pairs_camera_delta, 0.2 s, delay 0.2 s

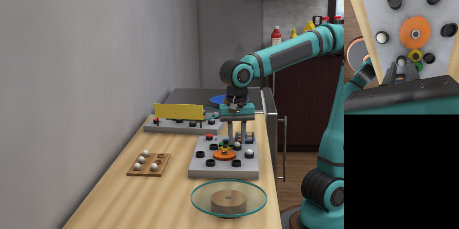R 216 85 1349, 6 96 28, -100 4 6, 28. Camera 1392, -6 -96 -28

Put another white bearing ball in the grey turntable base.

position x=-61 y=-13 z=-24
